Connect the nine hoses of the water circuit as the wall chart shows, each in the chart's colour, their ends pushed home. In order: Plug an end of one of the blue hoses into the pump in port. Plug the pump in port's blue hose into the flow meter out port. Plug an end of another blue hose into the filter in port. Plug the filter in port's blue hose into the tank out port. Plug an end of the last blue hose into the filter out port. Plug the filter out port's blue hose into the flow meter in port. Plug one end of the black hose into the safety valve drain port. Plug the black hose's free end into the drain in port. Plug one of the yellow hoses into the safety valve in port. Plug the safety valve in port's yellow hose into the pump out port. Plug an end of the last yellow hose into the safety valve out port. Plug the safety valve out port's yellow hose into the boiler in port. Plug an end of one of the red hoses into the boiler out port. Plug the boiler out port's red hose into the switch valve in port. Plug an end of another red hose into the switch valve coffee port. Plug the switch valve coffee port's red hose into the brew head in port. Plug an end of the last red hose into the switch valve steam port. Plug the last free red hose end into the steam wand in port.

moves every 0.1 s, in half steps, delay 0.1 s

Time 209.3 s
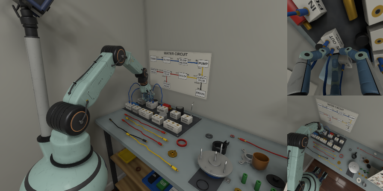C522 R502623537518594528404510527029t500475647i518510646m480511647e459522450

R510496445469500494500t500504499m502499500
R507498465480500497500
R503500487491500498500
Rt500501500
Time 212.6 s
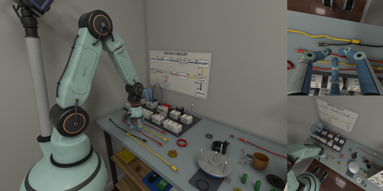C522 R483628440500600500465500594021t500482647i516509647m484509646e453489411

R504516498500552500500
R506522499500568500500
R507526498501574498500
R507524498501574498500
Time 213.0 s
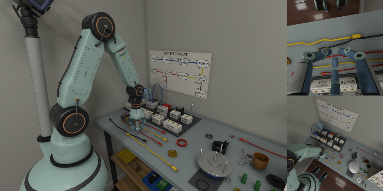C522 R484632440500600500500500600021t500482647i516509647m484509646e455491413

R505524497500572500500
R504528498500566500500
R503534500501544498500
R500536500501522498500
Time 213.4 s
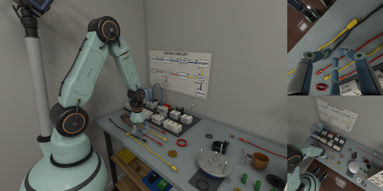C522 R485637439500600500551500586021t500482647i516509647m484509646e460494416

R500530500500508500500
R500522500
R500512500
hold
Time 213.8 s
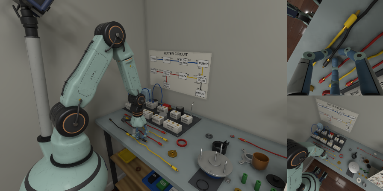C522 R485644439500600500560500580020t500482646i515509646m484509646e464498420

hold
R500506500t500504500i496498500m503498500
hold
hold
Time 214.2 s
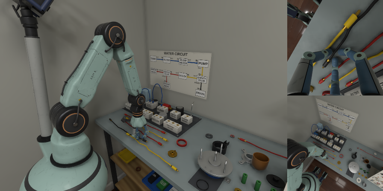C522 R485644439500600500560500580017t500483646i514508646m485508646e464498420

Rt500504501i497498501m503498501
Ri497498501m503498501
Rt500504500i497498500m504498500
Rt500506500i495497500m505497500
